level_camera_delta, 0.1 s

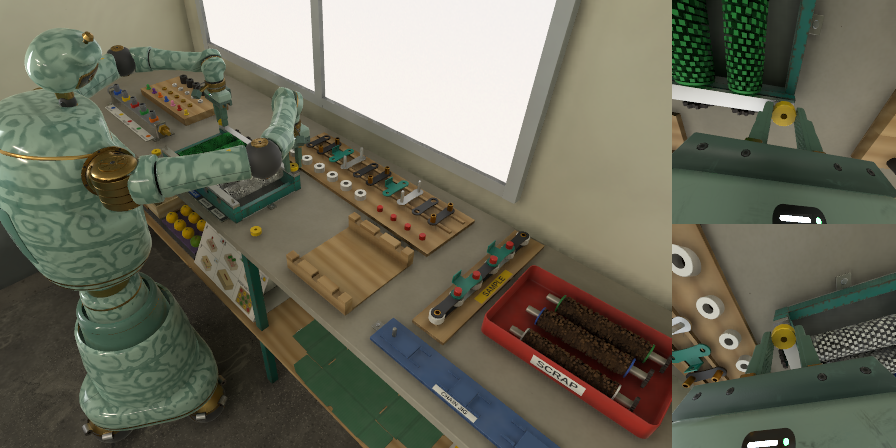R -146 805 1202, 0 100 0, -78 0 -62, 31. L -419 805 1494, -1 100 0, -64 0 77, 30. Base. Camera 888, -1 66 75, 100 2 0

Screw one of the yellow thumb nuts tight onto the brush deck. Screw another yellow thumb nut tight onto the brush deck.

R501502499499559500492 L501503501500559499491 B500500500
